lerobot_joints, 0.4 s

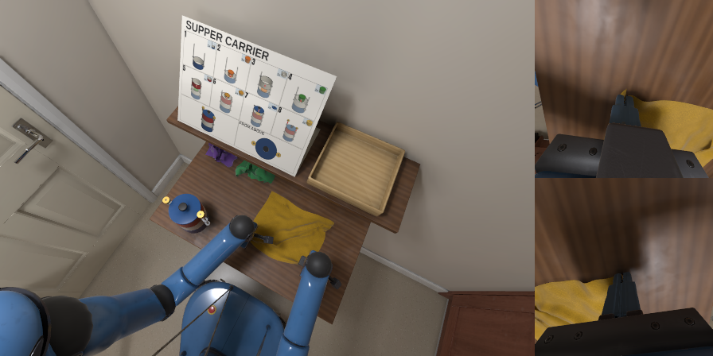R joints -8 0 104 -1 -101 -82, 444 -164 13, 5 0 -100, -100 0 -5, 2. L joints -20 2 102 -1 -101 109, 434 90 14, 5 0 -100, 100 -1 5, 2. Torso joints 692. Base. Camera 293 -51 1037, 36 17 -92, 47 -88 2
{"right_j1.pos": -8.3, "right_j2.pos": 0.4, "right_j3.pos": 103.9, "right_j4.pos": -0.5, "right_j5.pos": -101.2, "right_j6.pos": -81.9, "right_grip.pos": 2, "left_j1.pos": -20.1, "left_j2.pos": 1.8, "left_j3.pos": 102.4, "left_j4.pos": -0.9, "left_j5.pos": -101.3, "left_j6.pos": 109.3, "left_grip.pos": 2, "t1.pos": 691.8, "forward.pos": 0.0, "left.pos": 0.0, "turn_left.pos": 0.0}

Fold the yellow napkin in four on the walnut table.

{"right_j1.pos": -8.3, "right_j2.pos": 0.4, "right_j3.pos": 105.2, "right_j4.pos": -0.5, "right_j5.pos": -102.6, "right_j6.pos": -81.9, "right_grip.pos": 3, "left_j1.pos": -20.1, "left_j2.pos": 1.8, "left_j3.pos": 103.4, "left_j4.pos": -0.9, "left_j5.pos": -102.6, "left_j6.pos": 109.4, "left_grip.pos": 3, "t1.pos": 691.6, "forward.pos": 0.0, "left.pos": 0.0, "turn_left.pos": 0.0}
